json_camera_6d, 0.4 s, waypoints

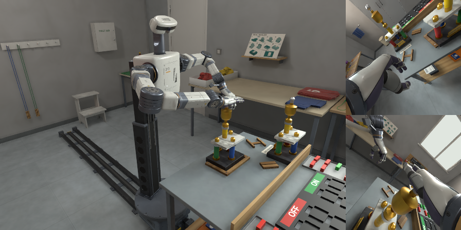R 313 -17 1256, 36 69 62, 64 -67 38, 30, tips 56 104 74, 27 143 97, 4 154 102, -18 145 97, -40 123 85. L 388 -49 1576, 3 92 38, -68 -26 69, 35, tips 15 -22 124, 24 -72 125, 6 -72 126, -10 -40 66, -21 -39 60. Base. Camera 775, -3 -92 -38
{"right": {"position": [0.313, -0.017, 1.256], "rotation": [-0.680, -0.257, 0.687, 0.636, -0.672, 0.378], "gripper": 0.030, "thumb": [0.056, 0.104, 0.074], "index": [0.027, 0.143, 0.097], "middle": [0.004, 0.154, 0.102], "ring": [-0.018, 0.145, 0.097], "little": [-0.040, 0.123, 0.085]}, "left": {"position": [0.388, -0.049, 1.576], "rotation": [-0.734, 0.283, -0.617, -0.678, -0.260, 0.688], "gripper": 0.035, "thumb": [0.015, -0.022, 0.124], "index": [0.024, -0.072, 0.125], "middle": [0.006, -0.072, 0.126], "ring": [-0.010, -0.040, 0.066], "little": [-0.021, -0.039, 0.060]}, "base": [0.000, 0.000, 0.000]}

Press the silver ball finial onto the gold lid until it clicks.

{"right": {"position": [0.311, -0.055, 1.240], "rotation": [-0.680, -0.265, 0.684, 0.633, -0.683, 0.364], "gripper": 0.030, "thumb": [0.055, 0.104, 0.074], "index": [0.026, 0.143, 0.097], "middle": [0.004, 0.154, 0.102], "ring": [-0.018, 0.144, 0.098], "little": [-0.040, 0.122, 0.085]}, "left": {"position": [0.389, -0.050, 1.576], "rotation": [-0.734, 0.283, -0.617, -0.678, -0.260, 0.688], "gripper": 0.035, "thumb": [0.015, -0.021, 0.124], "index": [0.024, -0.072, 0.125], "middle": [0.006, -0.072, 0.125], "ring": [-0.010, -0.040, 0.066], "little": [-0.021, -0.039, 0.060]}, "base": [0.000, 0.000, 0.000]}
